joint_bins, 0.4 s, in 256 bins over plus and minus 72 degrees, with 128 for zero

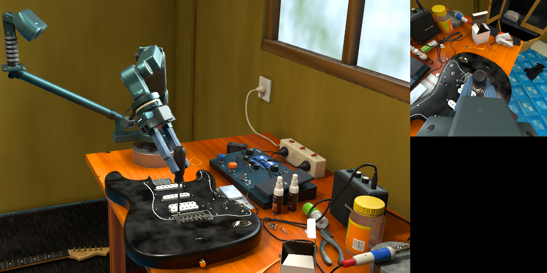R joints 21 42 50 32 64 -56, 457 -95 896, 57 29 -77, 46 -89 0, 25. Camera 1474 -485 1359, -86 38 -34, 40 92 3

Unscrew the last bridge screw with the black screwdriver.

110 112 161 90 93 196 0
